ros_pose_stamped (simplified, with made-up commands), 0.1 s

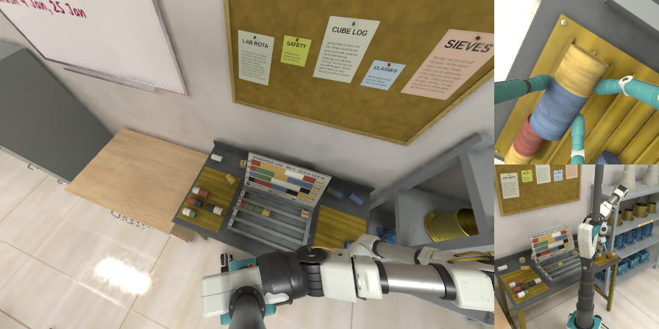R 27 -453 92, 0 0 -100, 87 -50 0, 46, tips 0 -36 199, 22 15 198, -21 15 198. Base. Head -10 59. Camera 37 -24 1191, 51 -8 -86, -17 -99 -1
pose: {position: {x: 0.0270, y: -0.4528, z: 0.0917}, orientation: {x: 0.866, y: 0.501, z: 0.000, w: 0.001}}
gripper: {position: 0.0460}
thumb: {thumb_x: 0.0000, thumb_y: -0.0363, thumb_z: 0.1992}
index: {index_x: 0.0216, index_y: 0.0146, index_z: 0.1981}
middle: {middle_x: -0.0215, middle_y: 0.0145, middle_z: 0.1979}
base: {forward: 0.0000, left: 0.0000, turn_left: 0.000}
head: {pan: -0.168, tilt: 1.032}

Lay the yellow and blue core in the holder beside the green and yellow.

pose: {position: {x: 0.0679, y: -0.4270, z: 0.1110}, orientation: {x: 0.866, y: 0.501, z: -0.002, w: -0.001}}
gripper: {position: 0.0315}
thumb: {thumb_x: 0.0000, thumb_y: -0.0141, thumb_z: 0.1946}
index: {index_x: 0.0150, index_y: -0.0022, index_z: 0.1942}
middle: {middle_x: -0.0150, middle_y: -0.0014, middle_z: 0.1939}
